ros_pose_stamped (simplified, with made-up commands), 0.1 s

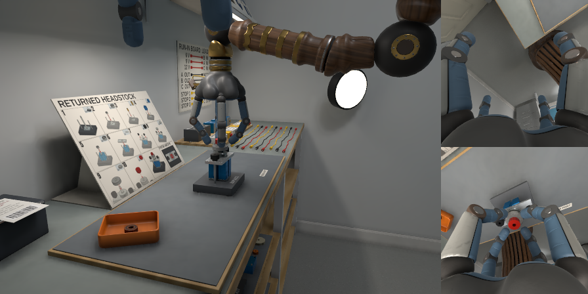R 533 -387 152, 0 0 -100, -98 -18 0, 47, tips 0 -33 179, 33 -2 178, 2 33 178, -33 3 179. L 559 205 368, 0 0 -100, 0 -100 0, 195, tips 0 110 179, 110 0 179, 0 -110 179, -110 0 179. Base. Camera 412 435 322, 14 -96 -23, -99 -15 0
right_pose: {position: {x: 0.5332, y: -0.3867, z: 0.1521}, orientation: {x: -0.769, y: 0.639, z: -0.002, w: 0.001}}
right_gripper: {position: 0.0465}
right_thumb: {thumb_x: 0.0000, thumb_y: -0.0335, thumb_z: 0.1786}
right_index: {index_x: 0.0329, index_y: -0.0018, index_z: 0.1782}
right_middle: {middle_x: 0.0016, middle_y: 0.0326, middle_z: 0.1782}
right_ring: {ring_x: -0.0329, ring_y: 0.0025, ring_z: 0.1786}
left_pose: {position: {x: 0.5586, y: 0.2053, z: 0.3683}, orientation: {x: -1.000, y: 0.000, z: 0.001, w: 0.001}}
left_gripper: {position: 0.1954}
left_thumb: {thumb_x: 0.0000, thumb_y: 0.1097, thumb_z: 0.1789}
left_index: {index_x: 0.1098, index_y: 0.0000, index_z: 0.1788}
left_middle: {middle_x: 0.0000, middle_y: -0.1098, middle_z: 0.1788}
left_ring: {ring_x: -0.1098, ring_y: 0.0000, ring_z: 0.1788}
base: {forward: 0.0000, left: 0.0000, turn_left: 0.000}

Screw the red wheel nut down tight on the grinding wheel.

right_pose: {position: {x: 0.5333, y: -0.3869, z: 0.1521}, orientation: {x: -0.770, y: 0.638, z: -0.002, w: 0.001}}
right_gripper: {position: 0.0495}
right_thumb: {thumb_x: 0.0000, thumb_y: -0.0342, thumb_z: 0.1786}
right_index: {index_x: 0.0348, index_y: -0.0006, index_z: 0.1787}
right_middle: {middle_x: 0.0000, middle_y: 0.0343, middle_z: 0.1791}
right_ring: {ring_x: -0.0350, ring_y: 0.0002, ring_z: 0.1789}
left_pose: {position: {x: 0.5588, y: 0.2052, z: 0.3683}, orientation: {x: -1.000, y: 0.000, z: 0.002, w: 0.001}}
base: {forward: 0.0001, left: -0.0001, turn_left: 0.000}
